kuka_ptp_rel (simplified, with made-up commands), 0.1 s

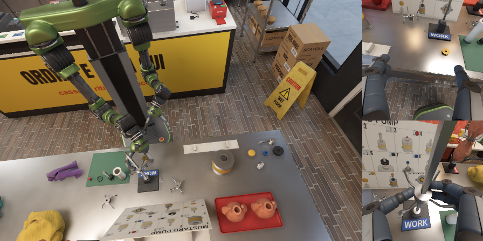R joints -26 21 103 -8 -65 106, 707 -36 1014, 78 -41 -47, -34 -91 23, 25, tips 0 -22 130, 12 18 130, -12 21 131. L joints 3 -21 134 54 -81 59, 466 119 912, 76 -21 -61, -26 -97 1, 126, tips 0 75 145, 12 -74 146, -12 -74 146. Torso joints 569. Base. Camera 1073 107 1830, -55 15 -82, 38 92 -8

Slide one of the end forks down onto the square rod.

R: PTP_REL {A1 0.01, A2 -1.10, A3 -2.17, A4 -0.30, A5 3.23, A6 0.56}
R: GRIP(22.5)
